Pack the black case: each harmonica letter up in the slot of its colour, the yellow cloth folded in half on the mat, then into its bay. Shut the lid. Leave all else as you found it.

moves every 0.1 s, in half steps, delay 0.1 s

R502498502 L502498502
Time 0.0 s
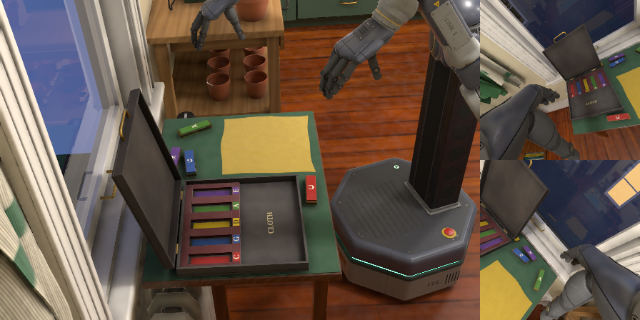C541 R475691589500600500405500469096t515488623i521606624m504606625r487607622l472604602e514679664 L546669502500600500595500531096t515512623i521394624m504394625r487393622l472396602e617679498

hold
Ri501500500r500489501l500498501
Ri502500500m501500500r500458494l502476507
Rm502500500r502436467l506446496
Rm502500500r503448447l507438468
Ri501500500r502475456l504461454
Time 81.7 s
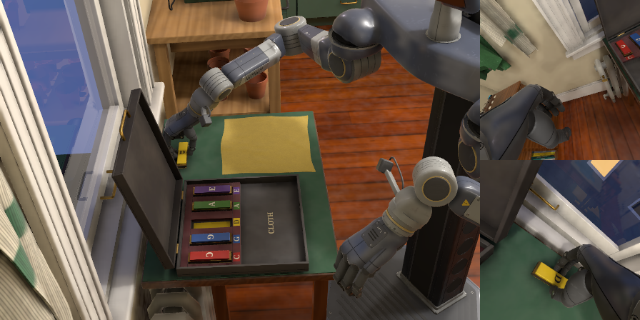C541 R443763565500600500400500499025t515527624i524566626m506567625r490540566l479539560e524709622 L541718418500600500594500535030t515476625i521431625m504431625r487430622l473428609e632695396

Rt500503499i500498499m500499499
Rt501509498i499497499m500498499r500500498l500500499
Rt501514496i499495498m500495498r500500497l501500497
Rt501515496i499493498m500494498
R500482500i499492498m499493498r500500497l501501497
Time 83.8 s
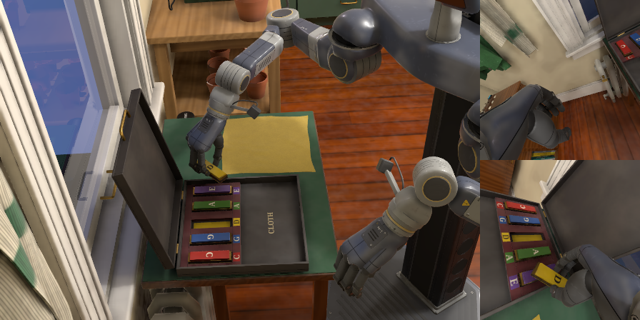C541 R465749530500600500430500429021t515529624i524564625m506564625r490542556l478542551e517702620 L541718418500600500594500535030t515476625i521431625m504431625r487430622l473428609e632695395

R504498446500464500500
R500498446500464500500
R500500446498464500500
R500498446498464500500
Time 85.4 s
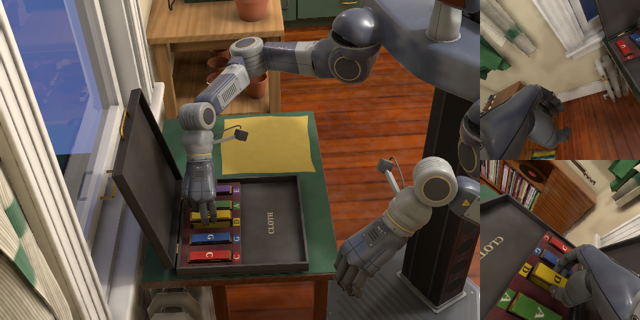C541 R466755496500600500500500400021t515529624i524564625m506564625r490542556l478542551e493707593 L541718418500600500594500535030t515476625i521431625m504431625r487430622l473428609e632695396

R500520504500502500500
R500520504
R500514502
R502512502
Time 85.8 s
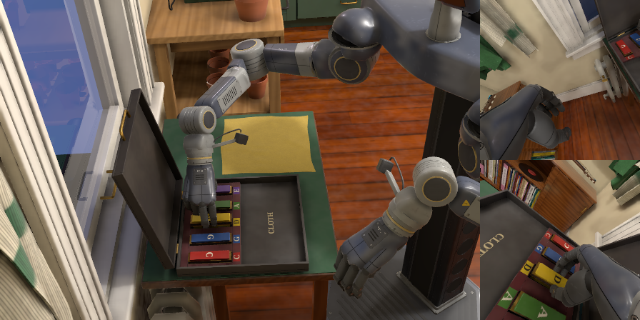C541 R465758497500600500499500400021t515529624i524564625m506564625r490542556l478542551e494709594 L541718418500600500594500535030t515476625i521431625m504431625r487430622l473428609e632695396

R502512502
hold
R502502500
R502500500
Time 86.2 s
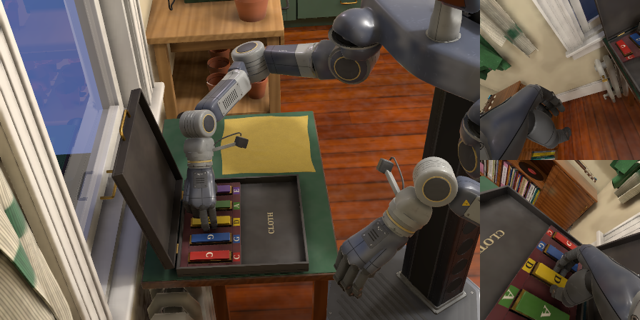C541 R465761497500600500499500400021t515529624i524564625m506564625r490542556l478542551e495711594 L541718418500600500594500535030t515476625i521431625m504431625r487430622l473428609e632695396

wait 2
Rt502511497i499494498m500495498r500501500 Lt500504500i500496500m500496500r500496500l500496500
Rt501504499i500498499m500498499 Lt500512500i500487500m500487500r500488500l500488500
Rt500499500i500501500m500501500r500499500 Lt500517500i500483500m500483500r500486500l500484500
Rt500498500i500502500m500502500r500499500 Li500486500r500486500
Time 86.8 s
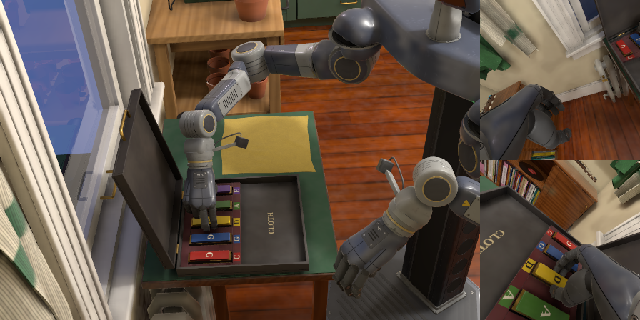C541 R465761497500600500499500400021t515528624i524564625m506565625r490543556l478542551e495711593 L541718418500600500594500535038t515480625i521426625m504426625r487426622l473424609e632695396

Rt500497500i500503500m500503500 Li500493500r500492500
Rt500496500i500504500m500503500 Ll500498500
Rm500503500
Rt500497500
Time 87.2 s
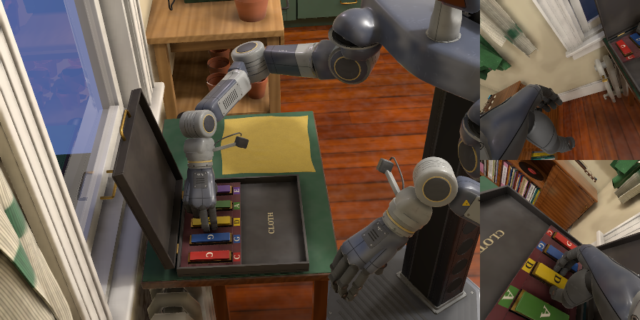C541 R465761497500600500499500400027t515526624i524567625m506568625r490542556l478542551e495711593 L541718418500600500594500535065t515493625i521413626m504413625r487412622l473411609e632695396

R502496502t500498500 L498498504
R502474502t500498500 L486500521500498500500
R500450502t500500501i500501500r500499502l500499501e492470503 L471502543500496500500
R499438512500506500500t500501500r500499506l501498505e495460511 L454504567500494500500e412460480
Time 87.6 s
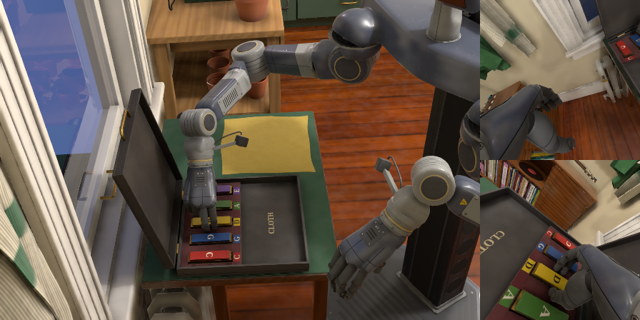C541 R466759497500600500499500400032t515523624i524569625m506570625r490542556l478542551e494710594 L539718419500600500593500536065t515494625i521413626m504413625r487412622l473412609e630694395

R498434522500514500500l500499504 L442504584500492500500e383454485
R497442530500522500500l501498504 L437502592500492500500e368452495
R494452534500530500500r500500502l500499504 L437502592500492500500
R494456536500532500500r500500502l501499504 L438504590500492500500
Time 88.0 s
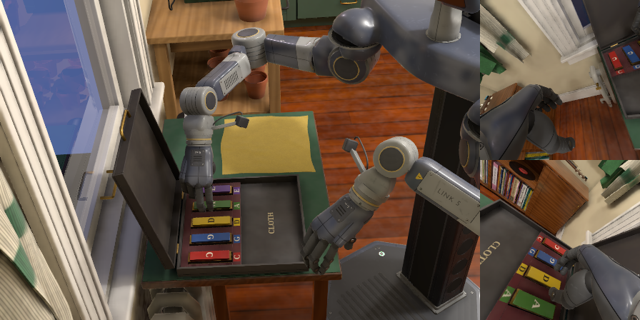C541 R465746501500600500490500401031t515524624i524570625m506570625r490541562l478540555e495702598 L527720436500600500591500540065t515494625i521413626m504413625r487412622l473412609e607685392

R494456538500532500500r500500502 L438504590500492502500
R495456540500534500500r500500502 L440504590500492502500e376474550
R495456542500534500500r500500502l500500501 L439504592500492500500e382474563
R495454540500532500500 L438504590500492500500e391486570
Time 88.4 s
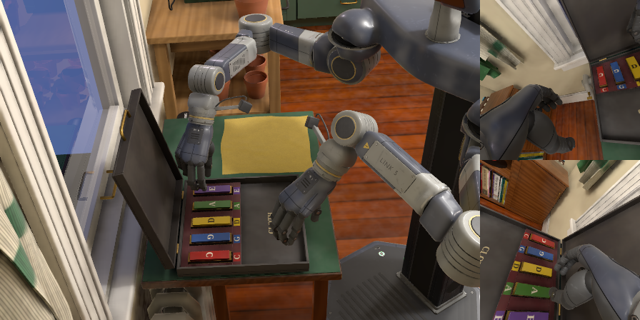C541 R463736509500600500465500406031t515524624i524570625m506570625r490541564l479539559e499695606 L513721456500600500589500546065t515494625i521413626m504413625r487412622l473412609e577678401

R494456540500532500500 L438504590500494500500e400494579
R494458538500532500500 L442504586500494502500e414496581
R498460534500528500500 L447502580500494502500e429498578
R499470526500522500500 L461502560502494502500e451500563
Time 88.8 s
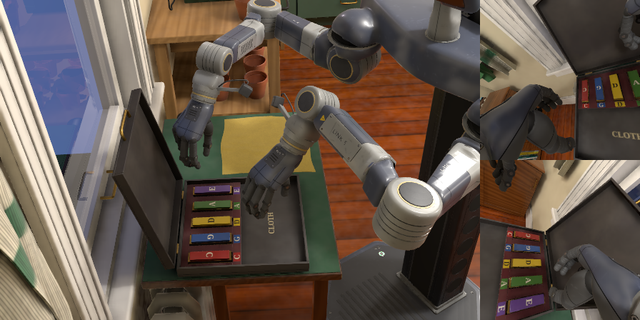C541 R461727518500600500443500418031t515524624i524570625m506570625r490541565l479539560e505688612 L499722475501600500586500551065t515494625i521413626m504413625r487412622l473412609e555676418

R500480516502514500500 L476502537
R501490506502506500500 L490500515
L500500504500500500500
R502498498
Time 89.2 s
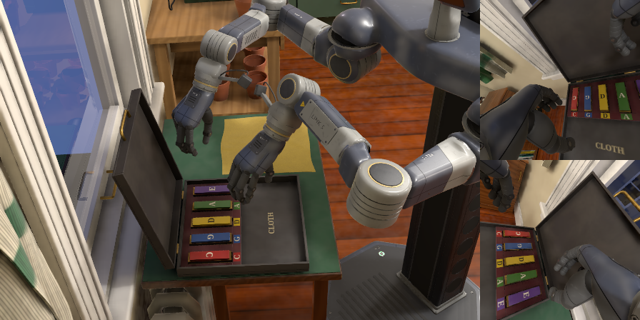C541 R461722522500600500434500425031t515524624i524570625m506570625r490541565l479539560e507684614 L493722485500600500584500554065t515494625i521413626m504413625r487412622l473412609e548676427

hold
L502498498
Lt500502500i499497500m500505499r500501500
Lt500508500i498491500m500521491r500516496l500506501
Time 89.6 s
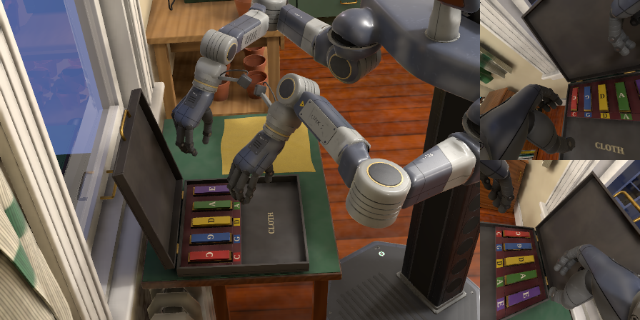C541 R461722522500600500434500425031t515524624i524570625m506570625r490541565l479539560e507684614 L493722485500600500584500554065t515494625i521413626m504413625r487412622l473412609e548676428

Lt500514499i496485499m501536472r501540479l504532497
Lt500516498i495485498m502536459r502543459l507549475
Lm501522461r502529450l505541454
Lt500506499i497496499m500508478r502510465l502516454
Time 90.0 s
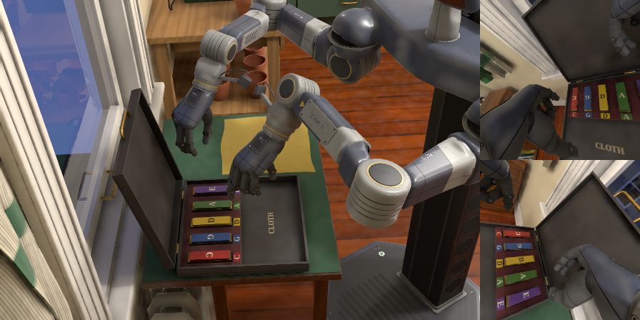C541 R461722522500600500434500425031t515524624i524570625m506570625r490541565l479539560e507684614 L493722485500600500584500554069t515508624i517396624m505453591r489456592l478455598e548676428

Lm501502491l500501475
Lm501500496l499497492
Lr500500499l500499497
Rt500496501i499505501m500496498
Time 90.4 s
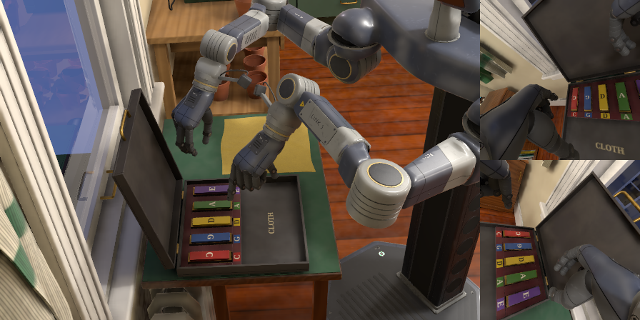C541 R461722522500600500434500425031t515524624i524570625m506570625r490541565l479539560e507684614 L493722485500600500584500554071t515512623i515395624m506456575r490460567l478461562e548676428

Rt500485502i497517502m499483486
Rt500473501i495528501m499477470
Rt500469498i493528498m500481460
Rt500477497i494519496m501491465
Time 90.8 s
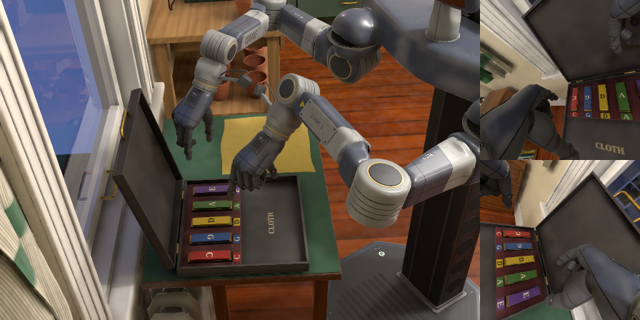C541 R461722522500600500434500425051t515505626i520593628m505549603r490541565l479539560e507684614 L493722485500600500584500554071t515512623i515396624m507456574r490460566l478461560e548676428

Rm501497479
hold
Rm500499497
hold
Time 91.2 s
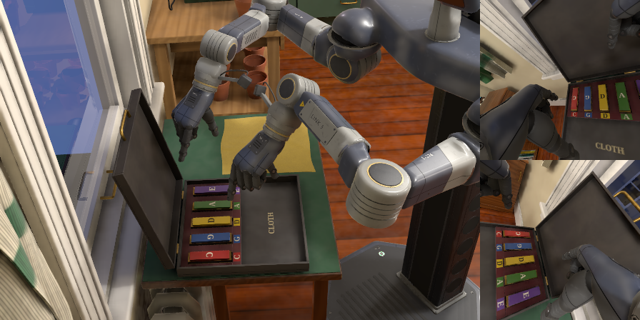C541 R461722522500600500434500425072t515488623i516606624m506543575r490541565l479539560e507684614 L493722485500600500584500554071t515512623i515396624m507456574r490460566l478461560e548676428

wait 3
B498501495
B494503486
B490506474
B485509462
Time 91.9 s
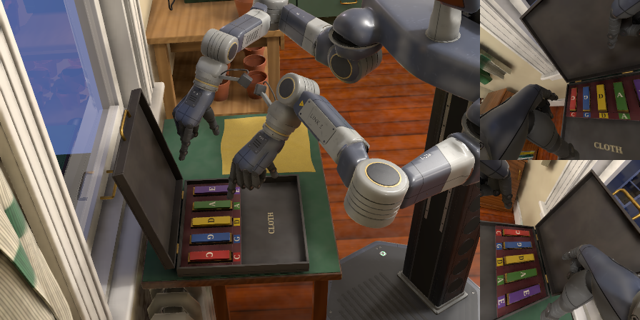C541 R462722525500600500432500426072t515488623i516606624m506543575r490541565l479539560e510684615 L493723487500600500585500552071t515512623i515396624m507456574r490460566l478461560e547676429

B481511451
B478513443
B476515436
B473517430
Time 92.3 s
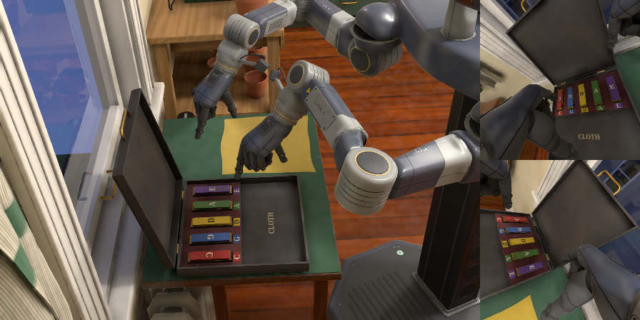C541 R473722544500600500423500437072t515488623i516606624m506543575r490541565l479539560e533684627 L498722502500600500592500540071t515512623i515396624m507456574r490460566l478461560e544676437

B472518426
B471518423
B471518423
B472517426
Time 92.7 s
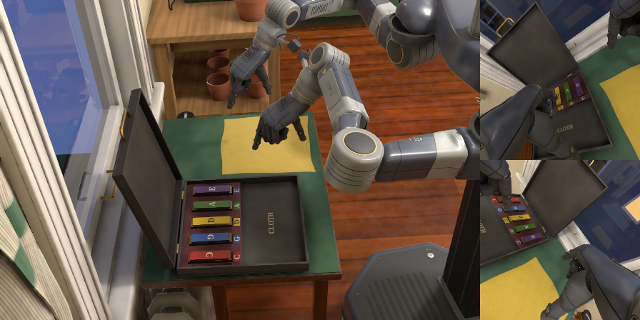C541 R495722571500600500410500455072t515488623i516606624m506543575r490541565l479539560e572684638 L511722524500600500598500518071t515512623i515396624m507456574r490460566l478461560e540676451

B474517430
B476515435
B478513442
B481511451
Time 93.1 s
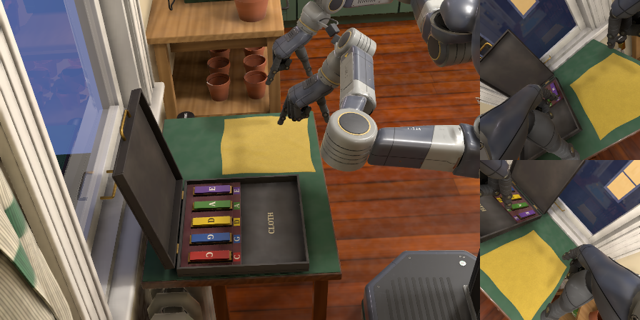C541 R522722592500600500403500476072t515488623i516606624m506543575r490541565l479539560e612684641 L527722543500600500600500496071t515512623i515396624m507456574r490460566l478461560e540676465

B485509461
B489506473
B494503485
hold
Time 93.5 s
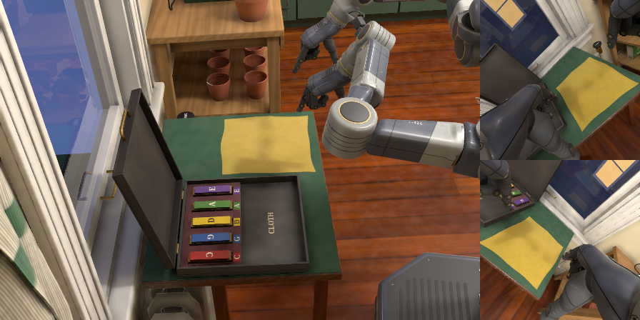C541 R539722601500600500401500488072t515488623i516606624m506543575r490541565l479539560e634684638 L538722552500600500599500484071t515512623i515396624m507456574r490460566l478461560e541676473

hold
hold
hold
hold
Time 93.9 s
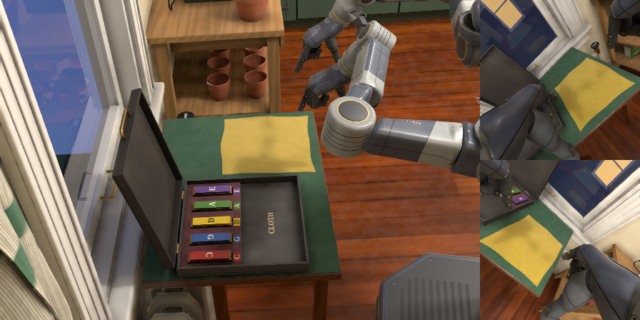C541 R540722601500600500401500489072t515488623i516606624m506543575r490541565l479539560e636684638 L538722553500600500599500483071t515512623i515396624m507456574r490460566l478461560e541676473

hold
hold
L500500498
hold
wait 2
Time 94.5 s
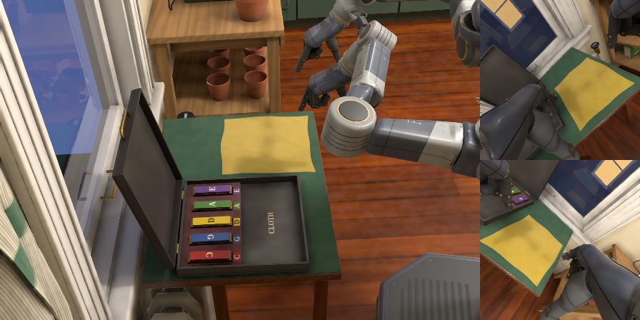C541 R540722601500600500401500489072t515488623i516606624m506543575r490541565l479539560e636684638 L539722552500600500599500483071t515512623i515396624m507456574r490460566l478461560e541676473

R480514498t500509501i499496501 L480514498t500491501i500504501
R454530495t500516502i499489502 L456528497t500484501i500512501
R432544494t500515501i500489501 L434542495t500485501i500512501
R420550493t500511500i500487500e426520492 L420552493t500493500i500509499e494528481
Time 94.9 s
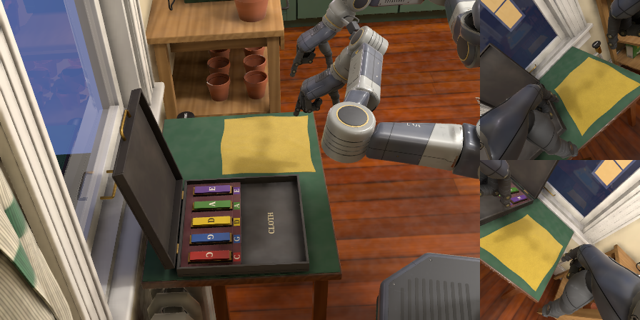C541 R534727601500600500401500489057t515499625i515598625m506543575r490541565l479539560e631685638 L532726552500600500599500483055t515501624i515405626m507456574r490460566l478461560e541678472

R418554493t500502500i500496500m500500499e425524489 L416556493t500498500i500498499e494528479
R418554495t500502500i500498500e426526480 L418554495t500486500i500509501m500500499r500500499l501500499e497530490
R418552495i500497500e426528478 L420552495t500497500i500504500m499500500l501500500e497532494
R422550495e430528474 L424550495t500489500i500514500m500500499r500500499l500500499e496534498
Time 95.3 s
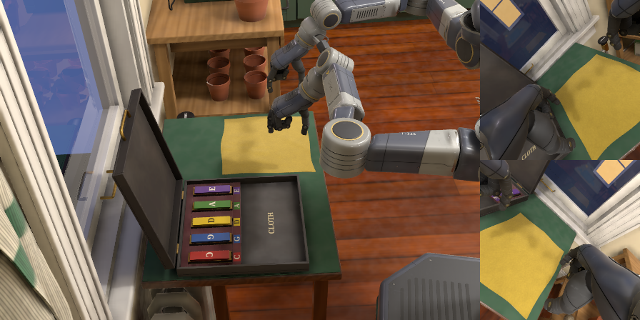C541 R515739600501600500401501489047t515505625i515591625m506543574r490541565l479539560e615690636 L514739552501600499599499483041t515491625i515412626m507456574r490460566l479461560e540684468

R440540495e444524476 L438538495t500505500i500499499m500500501r500500501l500500501e498528502
R460524495e464516482 L460526495l500500501e498518502
R480510498 L482510498l501500500e500504502
Le500500502
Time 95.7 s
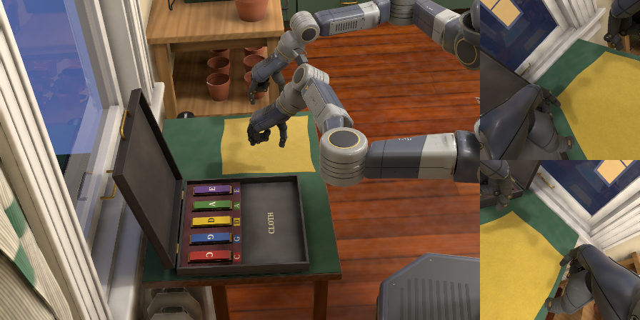C541 R503747600501600500401501489044t515506625i515587625m506543574r490541566l479539560e603695631 L502747551501600500599499483042t515492625i515414625m506456575r490460566l479461560e539690468

hold
hold
L502500496
hold
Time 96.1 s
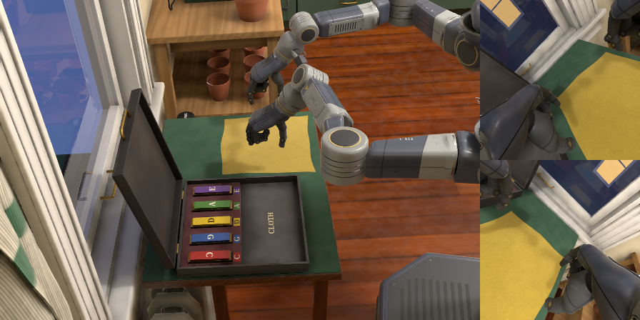C541 R503747600500600500401500489044t515506625i515587625m506543574r490541566l479539560e602696631 L502747551500600500599500483044t515494625i515413625m506456575r490460567l479461560e540690468

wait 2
R500498498
R500498496500498500500
hold
R502498498
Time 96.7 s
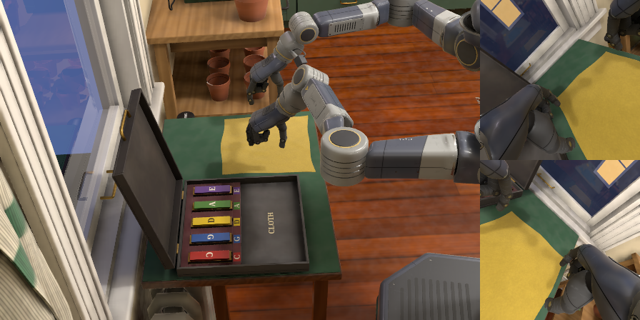C541 R503747600500600500401500488044t515506625i515587625m506543574r490541566l479539560e602696630 L502747551500600500599500483044t515494625i515413625m506456575r490460567l479461560e539690468

R504514500 L502514500
R506544501 L504544500
R506562501e500528496 L506560501
R504560500e502524496 L506560501
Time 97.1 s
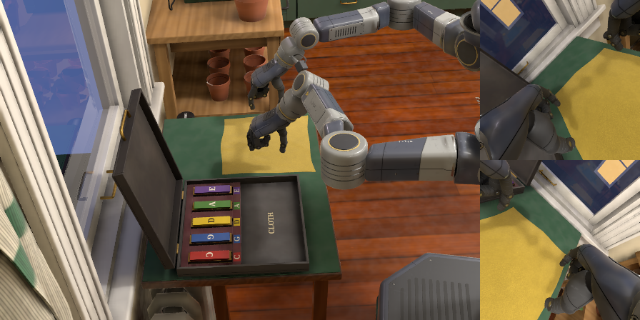C541 R503753600500600500401500488044t515506625i515587625m506543574r490541566l479539560e603699630 L502753551500600500599500483044t515494625i515413625m506456575r490460567l479461560e540692468

R504548498 L504550500
R504542498 L502542498
R502528498 L502528498
L502512498
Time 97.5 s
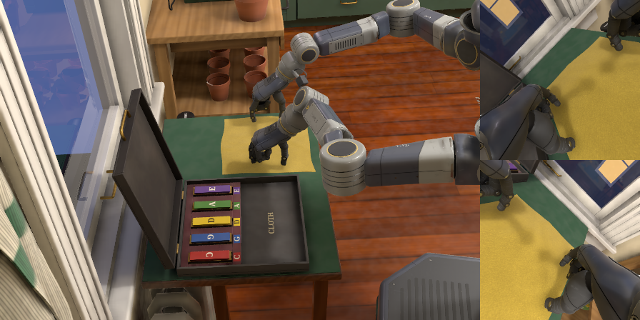C541 R504764601500600500401500488044t515506625i515587625m506543574r490541566l479539560e603704630 L502764552500600500599500483044t515494625i515413625m506456575r490460567l479461560e540698470

hold
R502498498
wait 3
L500498498
hold
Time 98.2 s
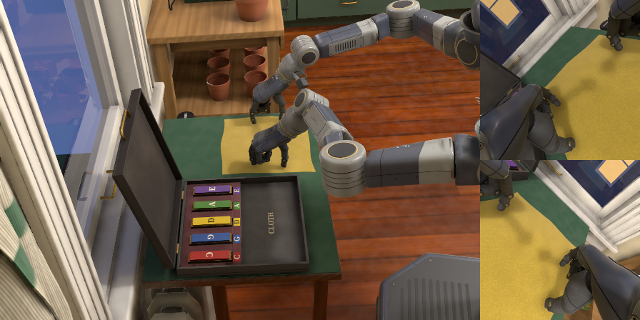C541 R504765601500600500401500488044t515506625i515587625m506543574r490541566l479539560e603705629 L502765552500600500599500483044t515494625i515413625m506456575r490460567l479461560e540699470

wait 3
R502500498
R502502498
R500502498 L502500498
R500502498
L500500498
